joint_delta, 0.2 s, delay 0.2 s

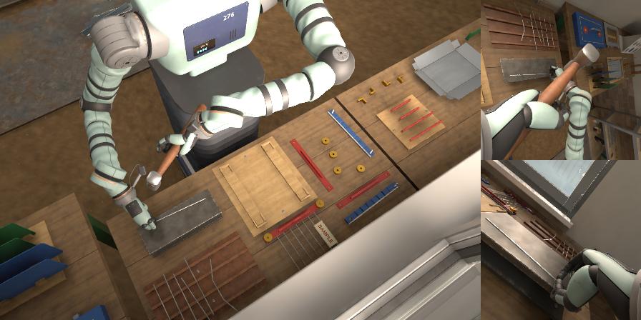R joints -15 25 20 121 63 -67 14, 372 -390 57, 20 16 -97, 98 -5 19, 0, tips 14 33 91, 16 43 92, 6 38 53. L joints 94 12 -74 94 113 -45 136, 276 -274 309, -68 -73 -8, -38 26 89, 0, tips 30 -55 86, 17 -36 54, 4 -34 54. Torso joints 229. Base. Camera 709 -296 1001, -37 22 -90, 52 85 0

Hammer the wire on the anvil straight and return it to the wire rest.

R507518511551496446587500t502518488i505482484m500500500 L482593473618444520530500t499497498i501496493m500500499 B500500500
